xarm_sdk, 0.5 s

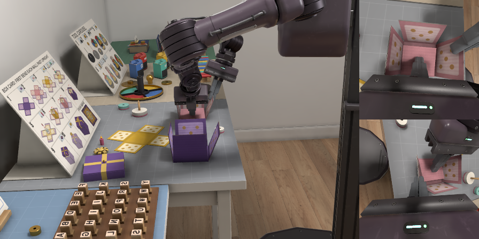R 373 -105 64, 27 42 -87, 89 23 39, 0. L 434 -56 26, 14 -55 -82, -97 -25 0, 0. Base. Camera 43 1320 568, 28 -88 -37, -96 -28 -6
right.set_servo_cartesian([372.9, -104.9, 64.3, 155.7, -18.0, 112.7])
right.set_gripper_position(3)
left.set_servo_cartesian([434.4, -56.1, 25.9, 179.9, -34.9, -75.4])
left.set_gripper_position(0)
base.move(0.0, 0.0, 0.0)

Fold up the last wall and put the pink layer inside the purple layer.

right.set_servo_cartesian([373.0, -104.6, 64.6, 155.6, -18.1, 112.8])
left.set_servo_cartesian([434.1, -54.3, 25.1, 179.9, -34.8, -75.4])
